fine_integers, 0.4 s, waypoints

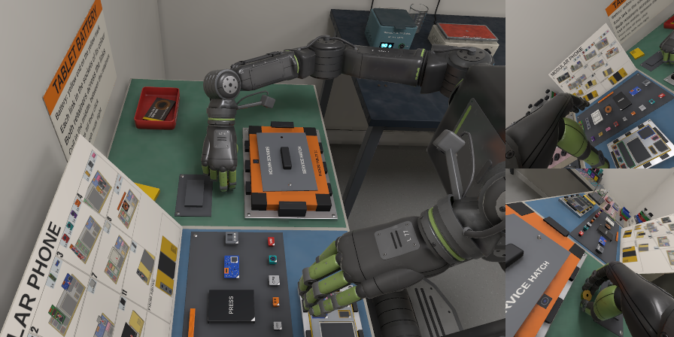R 567 -88 5, -1 0 -100, 0 100 0, 13, tips 15 32 124, 24 60 126, 7 60 125, -10 40 61, -21 40 55. L 409 296 248, 0 0 -100, -100 0 0, 96, tips 15 12 123, 21 -106 124, 4 -106 125, -13 -107 122, -28 -104 102. Base. Camera 575 534 710, -7 -68 -73, -100 3 7
56737,-8830,477,-40,-31361,4,1305,1524,3180,12420,2445,6015,12553,663,5955,12532,-956,4008,6144,-2080,4015,5542,40898,29637,24767,22187,-22198,29,9600,1507,1200,12308,2108,-10567,12423,400,-10620,12530,-1252,-10690,12154,-2812,-10438,10222,0,0,0

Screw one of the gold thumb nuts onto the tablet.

56668,-8900,2823,-34,-31360,17,0,1666,4437,12073,2278,5357,12353,633,5399,12296,-954,4055,5807,-2108,4097,5251,40892,29646,24768,22198,-22207,35,9600,1507,1199,12309,2108,-10565,12424,400,-10619,12530,-1252,-10689,12154,-2812,-10437,10222,-1,2,1
